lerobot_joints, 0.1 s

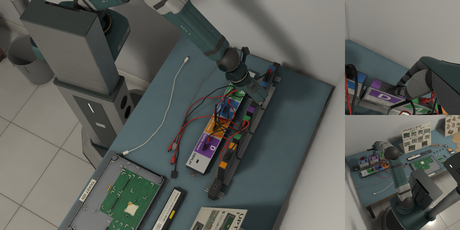R joints 99 42 89 15 15, -20 -651 183, 16 0 -99, -36 -93 -6, 0, tips 11 38 125, 16 54 126, 7 45 63. Torso joints 686. Base. Camera -722 -698 1431, 39 22 -89, 35 -93 -7
{"j1.pos": 99.0, "j2.pos": 41.9, "j3.pos": 89.0, "j4.pos": 14.7, "j5.pos": 15.4, "grip.pos": 0, "thumb_x.pos": 11.3, "thumb_y.pos": 37.9, "thumb_z.pos": 124.6, "index_x.pos": 16.1, "index_y.pos": 54.3, "index_z.pos": 126.0, "middle_x.pos": 6.6, "middle_y.pos": 44.7, "middle_z.pos": 62.7, "t1.pos": 685.5, "forward.pos": 0.0, "left.pos": 0.0, "turn_left.pos": 0.0}

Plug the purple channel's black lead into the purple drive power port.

{"j1.pos": 99.5, "j2.pos": 41.7, "j3.pos": 89.5, "j4.pos": 14.4, "j5.pos": 20.8, "grip.pos": 0, "thumb_x.pos": 16.6, "thumb_y.pos": 56.4, "thumb_z.pos": 117.3, "index_x.pos": 20.0, "index_y.pos": 36.1, "index_z.pos": 118.1, "middle_x.pos": 6.6, "middle_y.pos": 44.7, "middle_z.pos": 62.6, "t1.pos": 685.6, "forward.pos": 0.0, "left.pos": 0.0, "turn_left.pos": 0.0}
